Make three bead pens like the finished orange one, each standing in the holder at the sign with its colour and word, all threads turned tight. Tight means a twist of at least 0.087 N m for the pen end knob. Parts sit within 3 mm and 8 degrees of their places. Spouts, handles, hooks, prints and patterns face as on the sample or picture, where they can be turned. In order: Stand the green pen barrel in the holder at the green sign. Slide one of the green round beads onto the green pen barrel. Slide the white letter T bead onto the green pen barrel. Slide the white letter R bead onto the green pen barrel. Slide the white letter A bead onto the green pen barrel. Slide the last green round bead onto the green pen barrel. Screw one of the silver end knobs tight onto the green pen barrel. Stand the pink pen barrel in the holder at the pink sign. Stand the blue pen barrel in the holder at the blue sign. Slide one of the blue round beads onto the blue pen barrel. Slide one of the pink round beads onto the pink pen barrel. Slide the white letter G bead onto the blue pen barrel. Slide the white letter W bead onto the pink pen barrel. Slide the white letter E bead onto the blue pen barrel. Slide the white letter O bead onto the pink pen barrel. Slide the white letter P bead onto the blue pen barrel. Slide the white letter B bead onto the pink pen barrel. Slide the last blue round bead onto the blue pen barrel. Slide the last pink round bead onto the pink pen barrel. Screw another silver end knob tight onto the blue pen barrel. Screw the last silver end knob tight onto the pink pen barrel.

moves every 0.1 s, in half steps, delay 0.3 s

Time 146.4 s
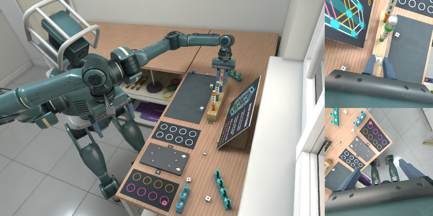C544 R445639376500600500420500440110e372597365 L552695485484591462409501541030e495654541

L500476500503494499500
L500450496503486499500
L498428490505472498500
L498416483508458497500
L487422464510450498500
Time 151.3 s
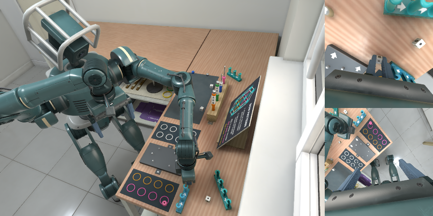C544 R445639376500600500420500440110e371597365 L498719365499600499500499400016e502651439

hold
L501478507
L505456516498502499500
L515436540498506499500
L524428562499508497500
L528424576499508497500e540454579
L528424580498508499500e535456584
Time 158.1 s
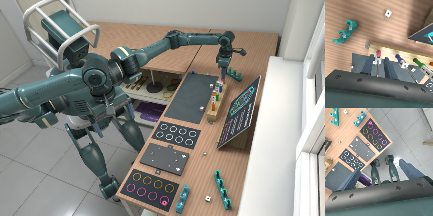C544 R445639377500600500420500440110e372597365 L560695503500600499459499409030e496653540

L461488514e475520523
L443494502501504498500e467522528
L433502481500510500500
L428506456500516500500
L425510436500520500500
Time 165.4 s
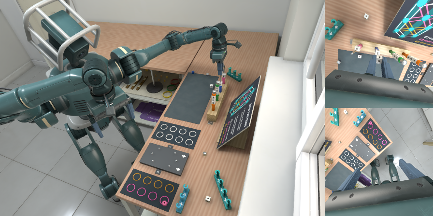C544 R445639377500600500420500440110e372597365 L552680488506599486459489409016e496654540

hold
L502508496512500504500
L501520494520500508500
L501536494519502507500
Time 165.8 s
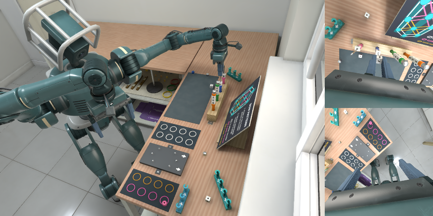C544 R445639376500600500420500440110e372597365 L552680488505599487459491409016e496654540

L502546496510502503500
L501540498
L500528500500500500514
L500514500
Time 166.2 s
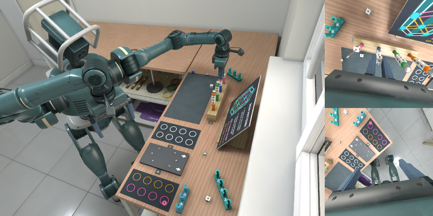C544 R445639376500600500420500440110e372597365 L552687486500600499458499409016e499652537

hold
L500500500
hold
hold
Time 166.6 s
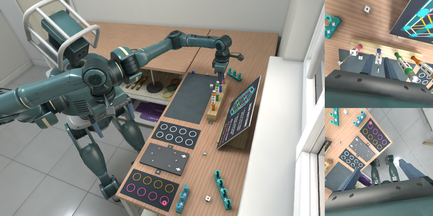C544 R445639377500600500420500440110e372597365 L552691486500600499459499409030e499652537

L521492491
L537484476
L528488447498500495500
L506496420495502488500
L484502401495504488500
L469504396494504490500
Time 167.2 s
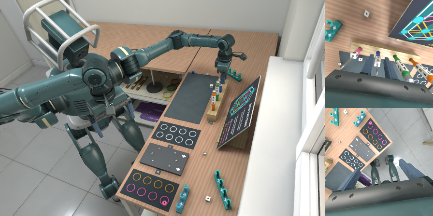C544 R445639376500600500420500440110e372597365 L557689483501600499459499409030e503649532

L463508393494504490500
L462508395494502490500
L462506392494502490500e523480451
L463506393494504490500e523474442
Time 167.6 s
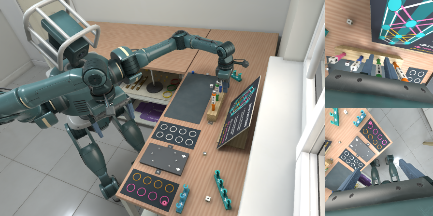C544 R445639376500600500420500440110e372597365 L553690462509599495456499410030e508647525

L463506393496504491500e524476436
L462506395496504491500
L461508394494504490500
L462508392494502490500
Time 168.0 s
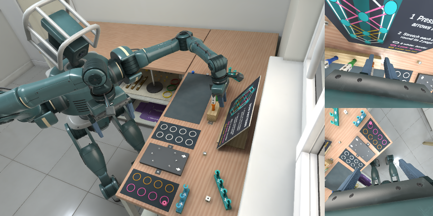C544 R445639376500600500420500440110e372597365 L545691439516598491454499411030e513642512

L463508393495502493500
L465508394495504493500e506482411
L463508393494504490500
L463508393494504490500
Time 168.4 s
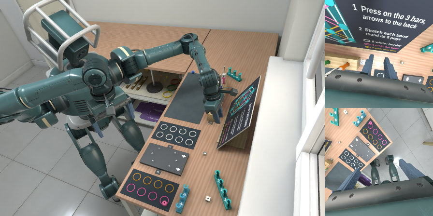C544 R445639377500600500420500440110e372597365 L537693418522597488453500412030e516640499

L463510393495502493500
L465512394495502493500
L464514391496504491500
L466516392495504493500e467504399
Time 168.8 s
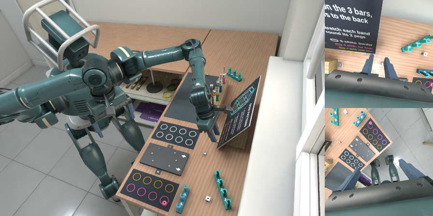C544 R445639376500600500420500440110e372597365 L529695393528595484450500413030e516637474

L468522393495502493500e459508402
L471528395495502493500e452518403
L475538401e445530406
L482542409e441538415
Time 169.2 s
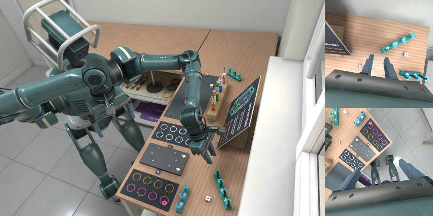C544 R445639376500600500420500440110e372597365 L521698369532593480449499414030e509639452

L487538430e446534431
L493528453
L499514477
hold
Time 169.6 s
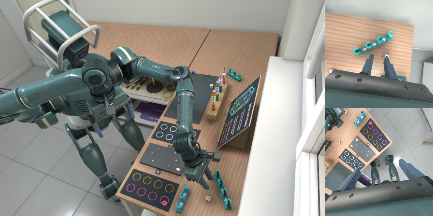C544 R445639376500600500420500440110e372597365 L516706348534592479448499414030e497646433

hold
hold
hold
hold
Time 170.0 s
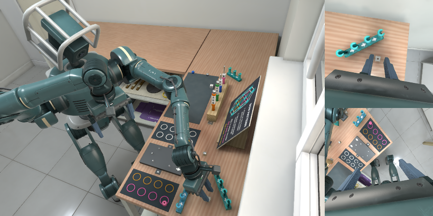C544 R445639377500600500420500440110e372597365 L515709344534592479448499414030e494648430

L501520498500494500500
L501540498500490500500
L500548500500492500500
L502538501500494500500
L500522500
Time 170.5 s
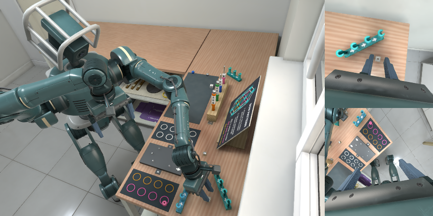C544 R445639377500600500420500440110e371597365 L515712344534592479451499413030e492650429

hold
hold
L502500501500500500470
hold
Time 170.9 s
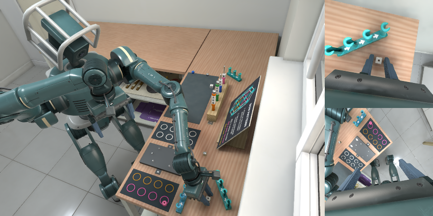C544 R445639376500600500420500440110e371597365 L515719344535592481454499411030e491653428

hold
hold
hold
hold
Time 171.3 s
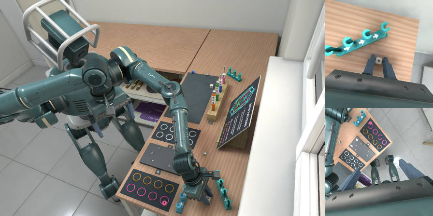C544 R445639376500600500420500440110e372597365 L516719344535592481454499411016e491653428

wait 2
L500480509
L501458519
Re499500502 L505442546498500499500e552452552
L507440573496500498500e568444581
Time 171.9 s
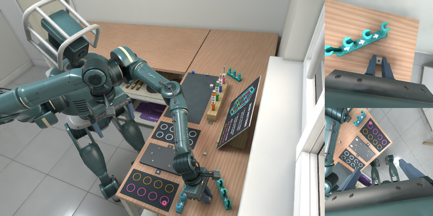C544 R445639376500600500420500440110e371597365 L516717345535592481454499411016e492652429

L508440592496498500500e570450595
L509442595497498501500e557454595
L511444596498498499500e547458597
L512448599498498499500
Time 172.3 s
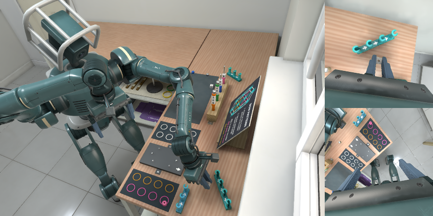C544 R445639377500600500420500440110e371597366 L517705358536591478454497411016e505642444

L518452600498498499500
L524454601498498499500
L528458602498498499500
L530462602498498499500
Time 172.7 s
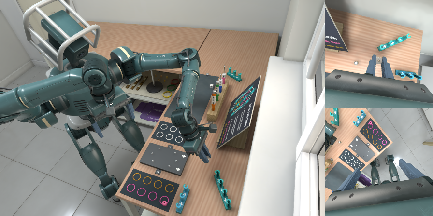C544 R445639376500600501420500440110e371597366 L520693379538590477455496411016e514635465

L535464602498498499500
L536468600498498499500
L539472602498498499500
L543474599
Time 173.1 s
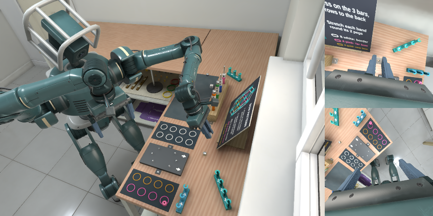C544 R445639377500600501420500440110e371597366 L526684401539589475456494411016e517635489

L545476600497498501500
L544478597
L546478598498498499500
L545480600
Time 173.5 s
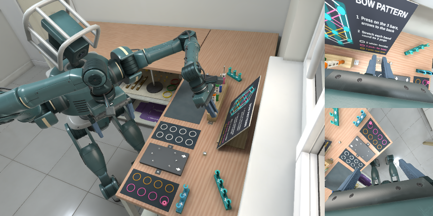C544 R445639377500600501420500440110e371597366 L534679420539588474456493410016e515639506

L544484602498498499500
L544486602
L542488601498498499500e455542556
L539488602498498499500e456546549
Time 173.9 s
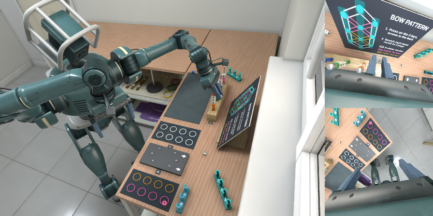C544 R445639376500600501420500440110e371597366 L543675442540587473457491410016e507646525

L536492604498498499500
L533498605499498497500
L532504607
L530506606
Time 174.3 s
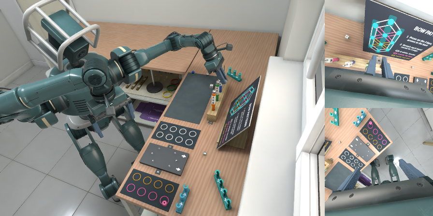C544 R445639377500600500420500440110e371596365 L553671466541586471458490410016e495657540

L528508602498498499500
L525508599e470524518
L518506577e481520510
L513504552
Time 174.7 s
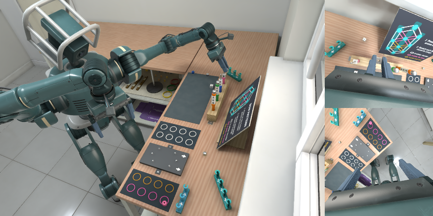C544 R445639376500600501420500440110e371597365 L560673489543585470459489410016e486663547

L508502524500500500500
hold
L500500500
hold
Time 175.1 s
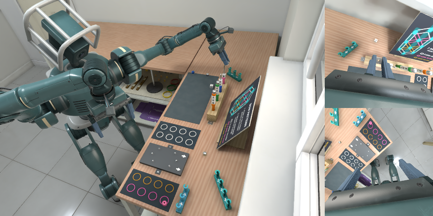C544 R445639377500600500420500440110e371597366 L563674502543585470459489409016e483666549

hold
L496502503
L493504505
L492504507
L492504507
L494504508
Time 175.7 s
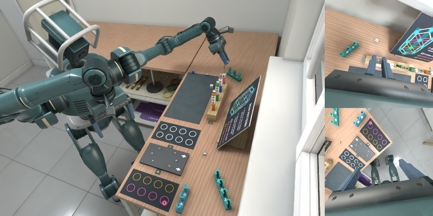C544 R445639376500600500420500440110e371597366 L562674502543585470459489409016e482666549

L495506504
L497508501
L500510500
L500508500
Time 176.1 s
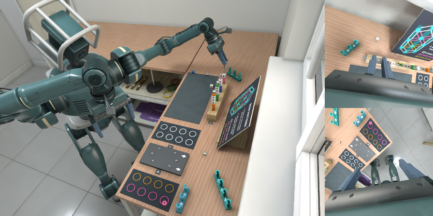C544 R445639377500600500420500440110e371597366 L561675504543585470459489409016e480667550

L500506500
L500506500
L500506500
L499504502
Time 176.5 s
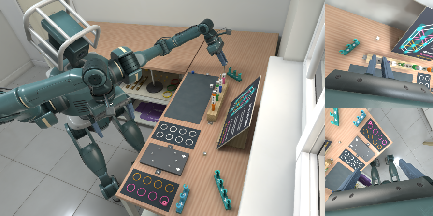C544 R445639377500600500420500440110e371597366 L561677504543585470459489409016e480668550

L497506501
L497506501
L500508500504500502500
L500508500505500503500
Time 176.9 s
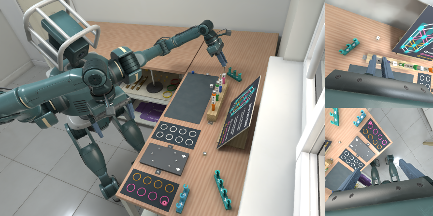C544 R445639376500600500420500440110e371597366 L561678504543585470459489409016e479668551

hold
L500502500502500501500
hold
hold
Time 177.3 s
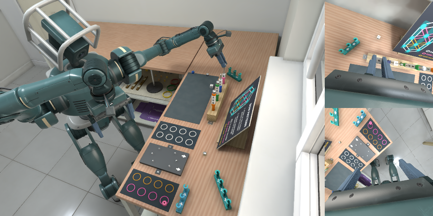C544 R445639376500600500420500440110e371597366 L560679504542586472459490409016e479668551

L501510498512500504500
L503520495521500507500
L504536493519500507500e515490492
L502544496509500505500
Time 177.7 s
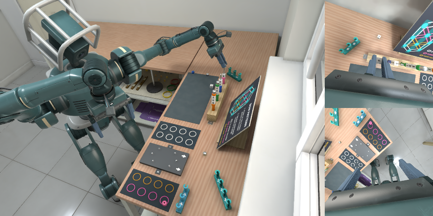C544 R445639377500600500420500440110e371597366 L560680504542587473459491409016e480667551

L501540498
L498530499500502500514
L498516499
L500504500500500500500
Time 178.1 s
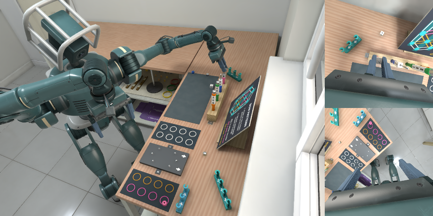C544 R445639377500600500420500440110e371597366 L561687503538591483459500409016e481665550

hold
hold
hold
L491494504502500505500
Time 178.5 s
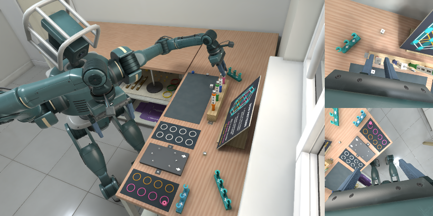C544 R445639377500600500420500440110e371597366 L561690503537591483459500409030e481666550

L479494509507500513500
L456516520512500524500
L438544528514500534500e493498505
L441568530515500537500e493498505
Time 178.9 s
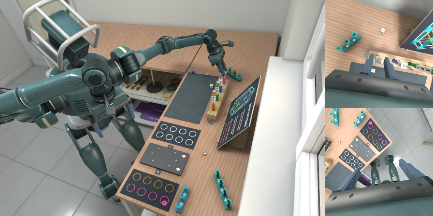C544 R445639376500600500420500440110e371597366 L559690504533593485459500409030e481665550

L456576524514500534500e502492501
L469566516513500527500e505492498
L481546510509500518500e506496497
L490524506504500509500
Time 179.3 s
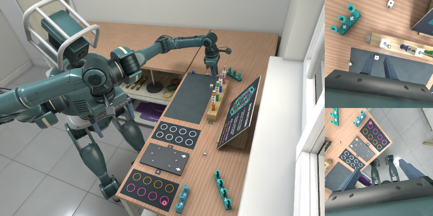C544 R445639377500600500420500440110e371597366 L547703509509599495459499409030e480664551

hold
hold
hold
hold
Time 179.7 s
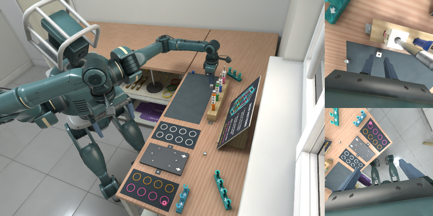C544 R445639376500600500420500440110e371597365 L545709511500600499459499409030e481663551

L501522498500498500500
L501542498500494500500
L502546501
L500536500
L500520500
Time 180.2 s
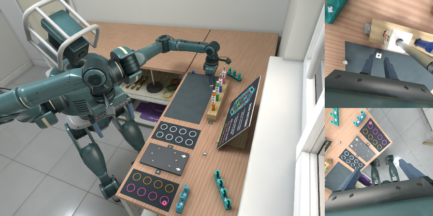C544 R445639376500600500420500440110e371597365 L545713510500600499461499408030e481663551

hold
hold
L500500500500498500470
hold
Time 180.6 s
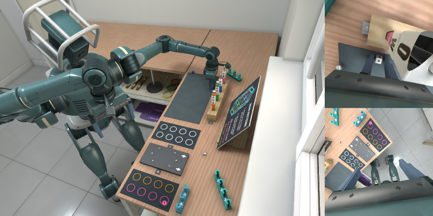C544 R445639376500600500420500440110e371597365 L545718510500600499462499408030e481663551

L500500500500500500500
hold
hold
hold
hold
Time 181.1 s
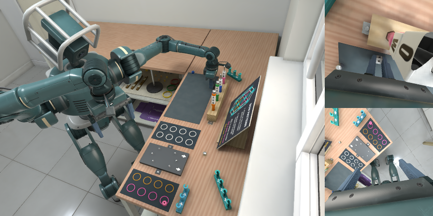C544 R445639376500600500420500440110e371597365 L545718510500600499462499407016e481663551

hold
L496476498e497506501
L494448495e497504501
L485418485498500499500
L476400476e503474504
L475390469498500499500e510452503
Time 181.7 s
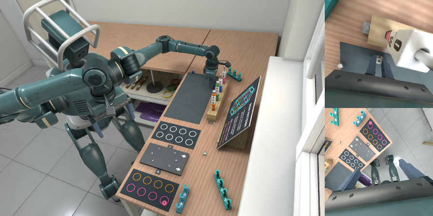C544 R445639376500600500420500440110e371597366 L544713510501600499462499408015e481664551

L486392461496502500500e521442495
L512402450492502498500e537442481
L539410442490502497500e554454465
L558428436490502497500
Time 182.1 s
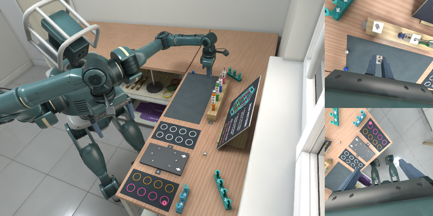C544 R445639376500600500420500440110e371597366 L540690504502600497462498408015e483655551

L566446435488502496500
L555476443489502494500
L533502459489502494500
L516508479
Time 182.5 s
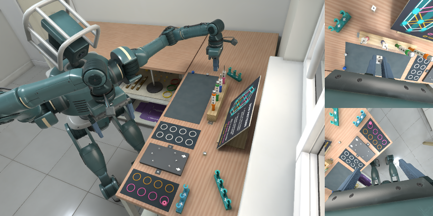C544 R445639376500600500420500440110e371597366 L551674491504599489460491409015e495648541

L505504494
hold
hold
hold
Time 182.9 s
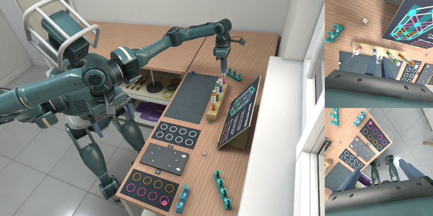C544 R445639377500600500420500440110e371597366 L555674485506599484459488410015e498648538

L496502503
L493502505
L490504506
L490504506
L492504507
L492504507
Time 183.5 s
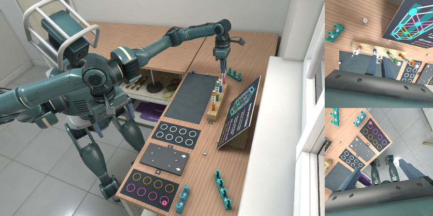C544 R445639377500600500420500440110e371597366 L554675486506599484459488410015e497648539

L493504505
L496506503
L497508501
L500508500
